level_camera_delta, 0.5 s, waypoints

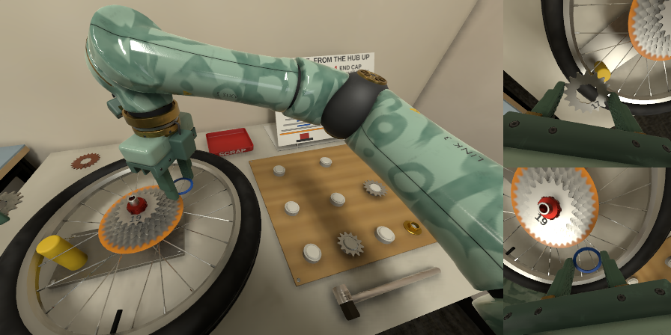R -136 262 237, 0 100 -1, 27 1 96, 43. L -420 248 175, -1 100 0, 81 1 -59, 71. Base. Head -14 43. Camera 443, 0 68 73, 100 0 0

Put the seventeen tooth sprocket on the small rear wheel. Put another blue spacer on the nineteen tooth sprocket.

R409509482501500501490 L500500500500500500492 B500500500
